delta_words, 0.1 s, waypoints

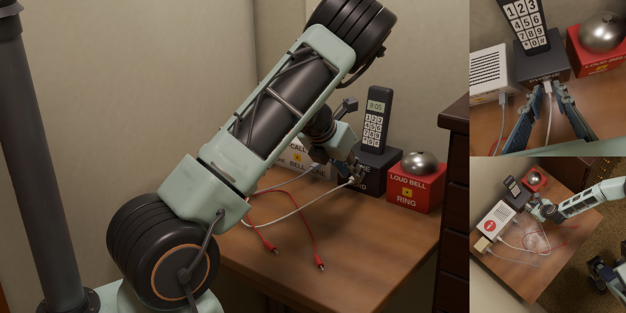R 210 639 1137, 40 80 45, 74 0 -67, 26. Camera 707, -3 46 89, 100 7 0

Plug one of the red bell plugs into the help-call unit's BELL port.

R left 36 up 34 near 28 tipaway 0
